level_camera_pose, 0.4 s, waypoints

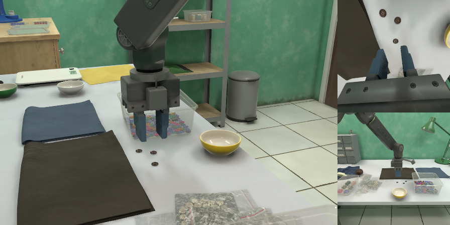R -35 264 607, 0 100 0, 94 0 34, 29. Camera 334, 0 35 94, 100 1 0
R491566402500600500594500534029

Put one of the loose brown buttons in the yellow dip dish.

R492580402500600500594500534029
